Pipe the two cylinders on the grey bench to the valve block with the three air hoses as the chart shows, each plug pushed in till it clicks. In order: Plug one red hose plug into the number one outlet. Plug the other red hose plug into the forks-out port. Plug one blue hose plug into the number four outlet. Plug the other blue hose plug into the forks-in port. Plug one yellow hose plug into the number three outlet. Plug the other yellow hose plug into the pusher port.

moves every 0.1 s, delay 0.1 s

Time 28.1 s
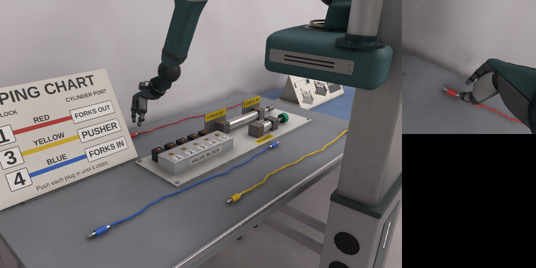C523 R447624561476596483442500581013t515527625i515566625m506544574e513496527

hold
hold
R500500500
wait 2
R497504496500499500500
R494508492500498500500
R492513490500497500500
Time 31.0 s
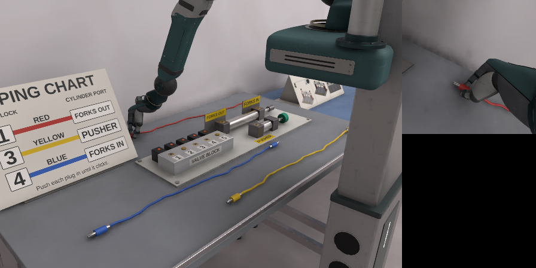C523 R443634556477596482438501579004t516533624i516558625m506544571e511507524

Rm500500497
Rt500514496m500500497
hold
Rm500500497
R501503501499503502500
R501503501497506505500
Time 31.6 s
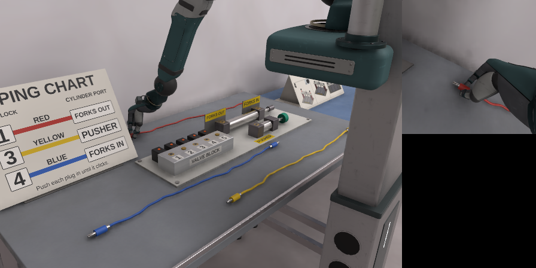C523 R443634556477596482439501579004t516533624i516558625m506544567e511507524

R502504501495510507500t501514496m500500497
R503504501494512510500
R503504500493513512500
R503505500493513513500
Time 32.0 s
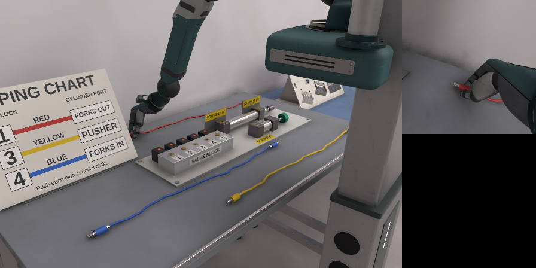C523 R444634556464591479450500587003t515533624i516559625m506544564e511508525

R504505500493513514500
R504505500494512515500
R503506500494511515500
R503506500495510515500
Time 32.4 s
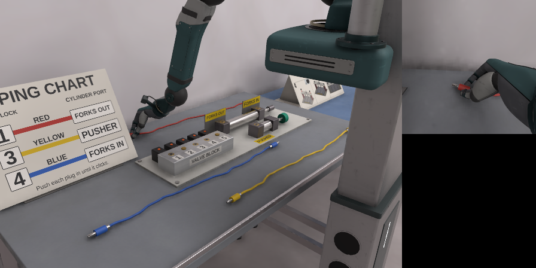C523 R444634556443580479466500594003t516534624i516559626m506544564e512512525

R503505500496508514500
R503505499497507513500
R502505499497505511500
R502504500498504508500
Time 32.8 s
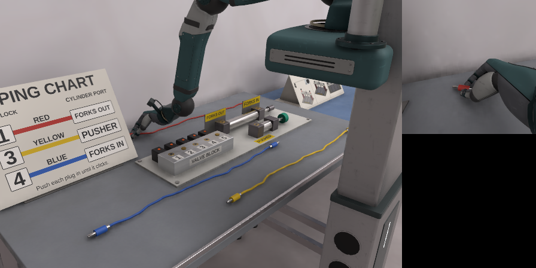C523 R444635556427566482477500597003t516534624i516559626m506544564e512519525

hold
R501503500
hold
hold
R503495498501499499500t501520492i503479491m500501500
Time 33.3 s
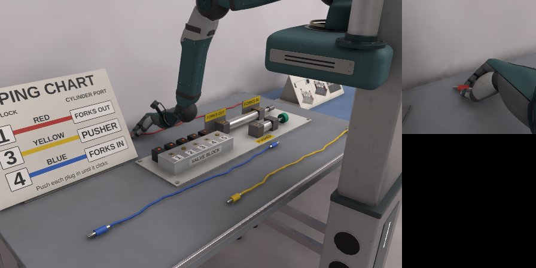C523 R444635556423562483479500598003t517534624i516559626m506544564e513520524

R506487495504497498500t502528488i505471486
R507481494508495496500t503529487i506471485
R507480492511492494500t503523491i505476489m500500499
R506480491513491492500t502519493i504480491
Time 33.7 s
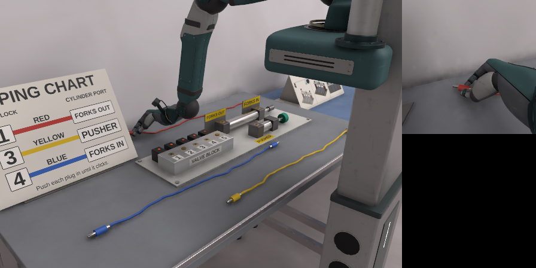C523 R447629554428568485472492596002t516535624i516559625m506545563e512512525

R506480490514490492500t502521492i504478491
R507480489514489492500t501518494i503481493
R508481487514489492500t501515495i500484494
R508483486514489492500t503518494i502481492
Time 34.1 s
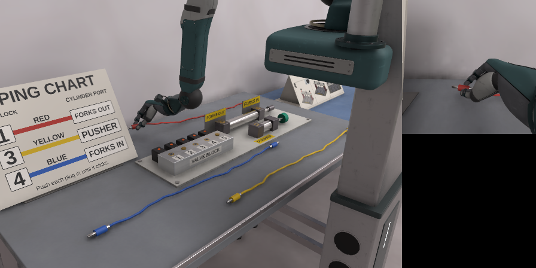C523 R450622550437577489459479589003t515534624i516559626m507545563e511502524

R508484485514489492500t503515495i503484494
R508484485514489492500t502514496i502485495
R508484484514489492500
R508486484514488492500
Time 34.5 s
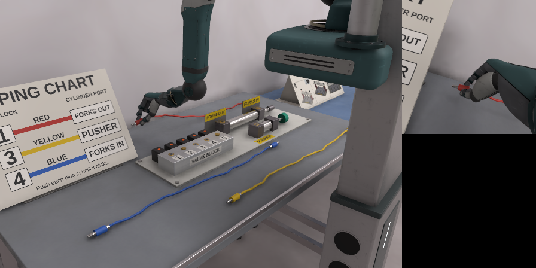C523 R454615545448585497443467575003t516534625i516559626m507545562e510493521

R509488483514488492500
R509489482514488493500
R509489481514488494500
R509490481514488494500
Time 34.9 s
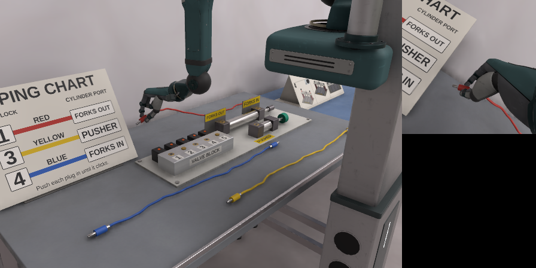C523 R459610538457590509426460554003t516534625i516558626m507545562e510486518

R509492481514488493500
R509493481514488493500
R510494481514488494500
R510495480514488494500
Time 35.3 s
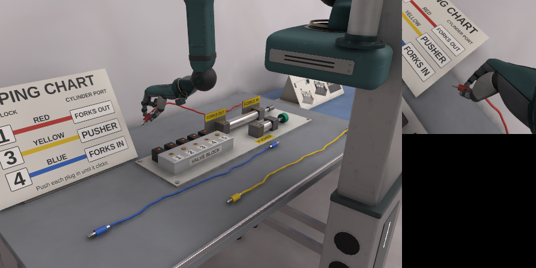C523 R463607531463591519416458535003t516534625i516558626m507545562e509482514

R510496480514487494500
R509496480515487494500
R510498481515487495500
R510499481514488495500
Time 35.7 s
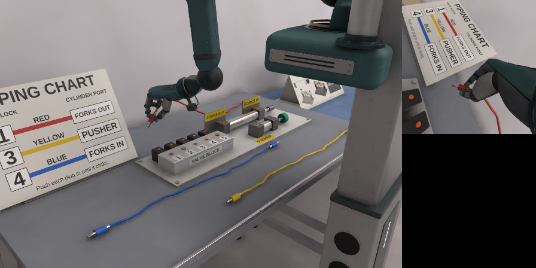C523 R468605523466588533408461507003t516533625i516558626m507545562e508481509

R510499480514488495500
R510500480514487495500
R510501480515487496500
R510502480515487496500
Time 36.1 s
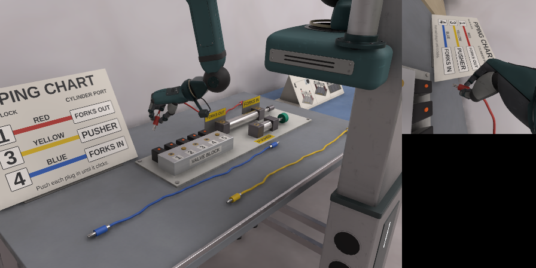C523 R471605517465583543406467486003t517533625i516558626m507545562e506481504

R511503481514487496500
R510504481514487497500
R510504481514487497500
R511505481515487497500
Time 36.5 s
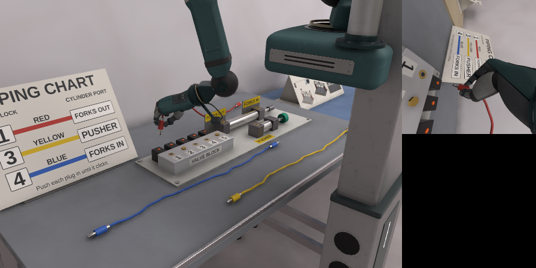C523 R476606508459573554411479461003t517533625i516558626m507545562e503485498

R511506482515487497500
R510507483514488498500t499514495
R509507485512489498500
R508507486510490498500
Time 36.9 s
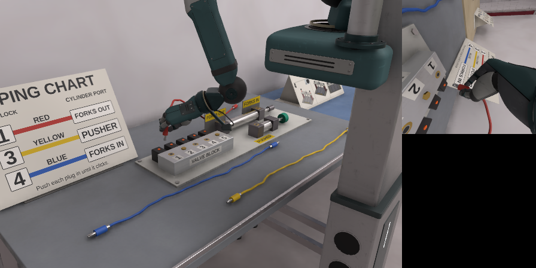C523 R479608502452565559418490444003t517534625i516558626m507545562e501490493

R508507487508492499500
R508508488505494500500
R507508489503496500500
R504505493501497500500
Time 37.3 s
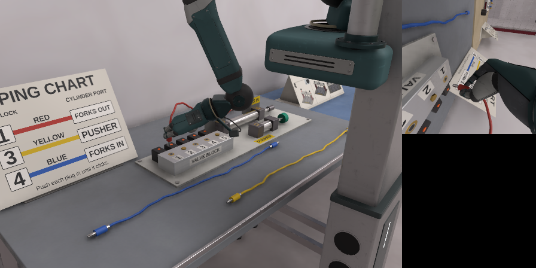C523 R483611497446559560424497435003t517534624i516558626m507545562e500495489

R502502497
hold
hold
hold
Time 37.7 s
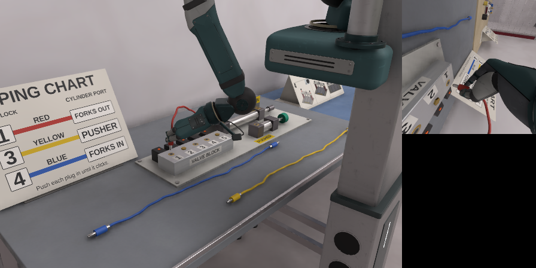C523 R483612496445559560425497434003t517534624i516558626m507545562e500496488

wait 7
Rt498514496i503485494
hold
hold
hold
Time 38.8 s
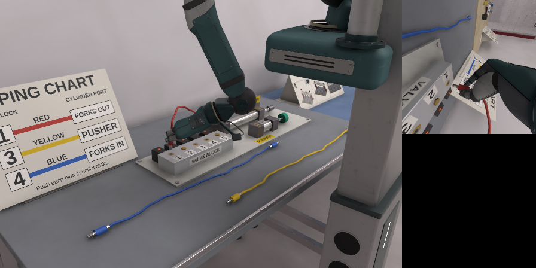C523 R483612496445559560425497434004t515532625i517557625m507545562e500496488

hold
hold
Rt501516495i502487495
hold
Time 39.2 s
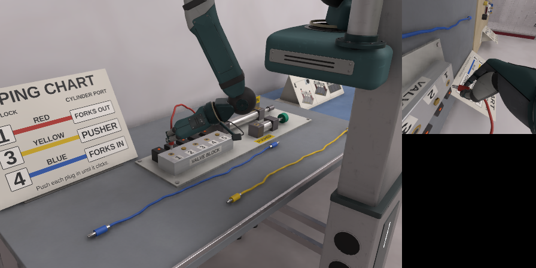C523 R483612496445559560425497434004t515532625i517557625m507545562e500496488

hold
hold
hold
hold
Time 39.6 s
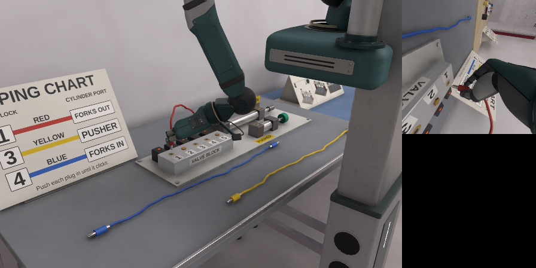C523 R483612496445559560425497434004t515533625i517557625m507545562e500496488

hold
hold
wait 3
Rt502516495i501487495
hold
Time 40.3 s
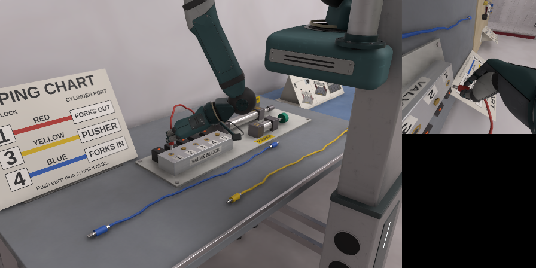C523 R483612496445559560425497434004t515533625i517557625m507545562e500496488

hold
hold
hold
hold
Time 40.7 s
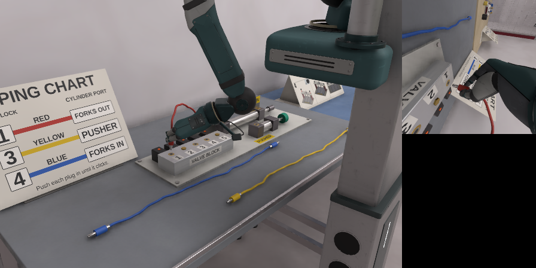C523 R483612496445559560425497434004t516533625i516557625m507545562e500496488

hold
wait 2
R500502500500500499500
R499504500500500497500
R499506499499500497500
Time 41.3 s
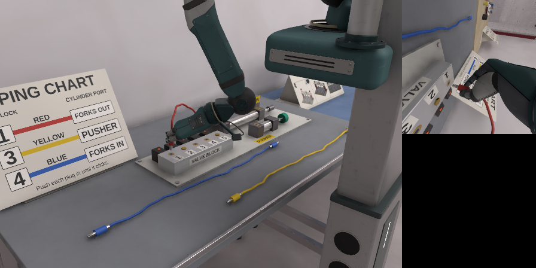C523 R483613496446560560425498434004t516533625i516557625m507545562e500496488

R499507499499500498500
R500508499
R500507500
hold
